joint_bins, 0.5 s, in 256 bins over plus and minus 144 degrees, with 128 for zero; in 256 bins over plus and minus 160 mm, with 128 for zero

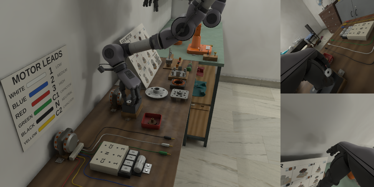R joints 8 -9 136 148 103 -157, 463 -203 391, 13 1 -99, 73 -67 9, 96, tips 15 -12 123, 26 105 124, 5 106 125, -16 106 122, -40 102 103. L joints 27 1 44 -14 -105 156, 418 348 82, 0 0 -100, 91 -41 0, 29, tips 14 -25 124, 22 -68 125, 5 -69 125, -11 -40 66, -27 -37 59. Torso joints 644. Base. Camera 126 1180 619, 24 -84 -49, -96 -28 0

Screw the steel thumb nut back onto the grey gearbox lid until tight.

128 128 128 128 128 128 255 128 128 128 128 128 128 128 128 128 128 128 128 128 128 128 128 128 128 128 128 128 53 129 125 128 128 132 128 128 132 128 128 128 128 128 128 128 128 128 128 128
